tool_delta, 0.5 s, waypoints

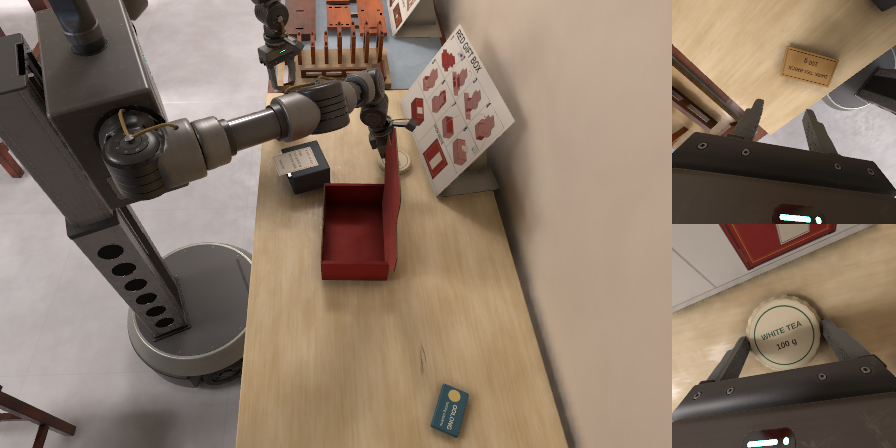R 169 1010 950, 34 94 1, 3 0 -100, 100. L -164 896 1174, 7 99 -8, -77 0 -63, 56. Base. Camera 1028, 0 82 58, 100 0 0

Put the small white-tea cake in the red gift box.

R508500450500500501494 L522519517506502445510 B500500501
